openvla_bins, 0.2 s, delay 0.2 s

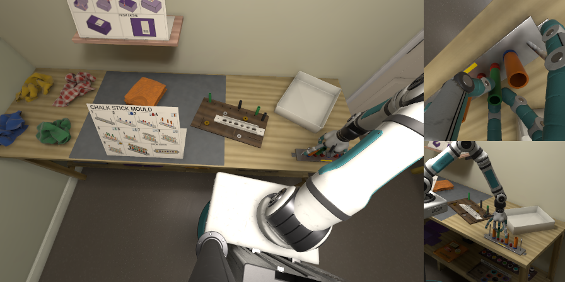R 566 44 871, 2 43 90, 11 -90 43, 11, tips 0 -12 145, 89 -29 145, 8 12 145, -8 11 146, -89 -29 145. Base. Head 12 64. Camera 895, 0 -44 -90

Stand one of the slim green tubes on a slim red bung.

128 130 133 128 124 119 16 128 128 128 128 128 128 128 128 128 128 128 128 128 128 128 128 128 128 128 128
